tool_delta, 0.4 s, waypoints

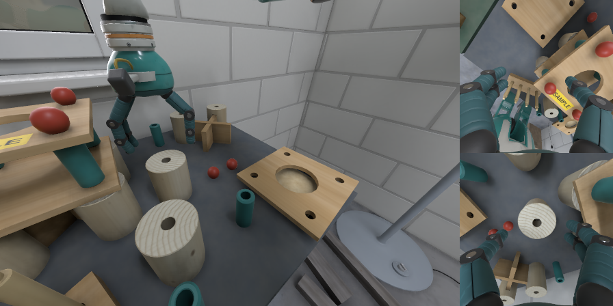R -135 149 263, 0 100 0, -98 0 -20, 94, tips 0 -56 145, 12 55 147, -12 54 147. L -416 7 63, 0 100 1, 15 -1 99, 96, tips 0 57 146, 12 -56 147, -12 -55 147. Base. Head -46 34. Camera 303, 0 57 82, 100 0 0

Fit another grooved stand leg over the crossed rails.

R499501536500500514501t500500500i500499500m500500500 L500500500t500500500i500500500m500499500 B500500500
